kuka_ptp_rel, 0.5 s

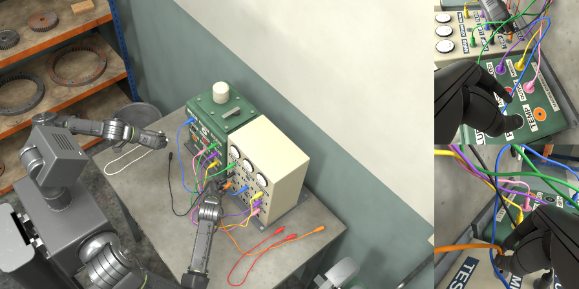R joints 21 28 -37 106 39 -43 -69, 554 -59 79, 81 2 -59, -2 100 0, 0, tips 11 29 105, 14 44 106, 6 37 56, -8 35 50, -18 34 46. L joints 15 61 -27 141 33 -57 -24, 460 198 186, 69 25 -67, -34 94 0, 9, tips 12 -24 104, 13 -55 105, 5 -36 62, -8 -34 56, -18 -33 50. Torso joints 790. Base. Camera 73 -689 1464, 35 47 -81, 80 -60 -1

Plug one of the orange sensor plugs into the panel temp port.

R: PTP_REL {A1 1.02, A2 -0.23, A3 -0.30, A4 -1.28, A5 0.73, A6 0.22, A7 -0.60}
R: SET_thumb({thumb_x 0.8, thumb_y 3.2, thumb_z -0.9})
R: SET_index({index_x 0.6, index_y -3.3, index_z -1.5})
R: SET_ring({ring_x 0.0, ring_y -0.5, ring_z 1.0})
R: SET_little({little_x 0.0, little_y 0.1, little_z -1.1})
